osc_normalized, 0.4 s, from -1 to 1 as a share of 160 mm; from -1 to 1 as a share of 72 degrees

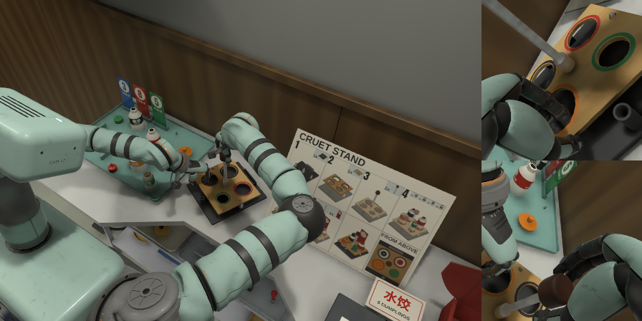R 555 -12 976, 0 -1 -100, 56 83 -1, 39, tips 12 14 104, 18 65 105, 3 65 105. L 513 55 844, 0 0 -100, -91 42 0, 9, tips 12 -28 104, 17 -49 105, 3 -50 105. Base. Camera -34 -464 1765, 56 38 -74, 56 -83 0

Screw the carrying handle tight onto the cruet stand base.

[0.000, -0.003, 0.001, -0.001, 0.005, 0.610, 0.03, 0.000, 0.000, 0.000, 0.000, 0.000, 0.000, 0.000, 0.000, 0.000, 0.000, 0.000, 0.000, 0.000, 0.000, 0.000, 1.00, 0.000, 0.000, 0.000, 0.000, 0.000, 0.000, 0.000, 0.000, 0.000, 0.000, 0.000, 0.000]
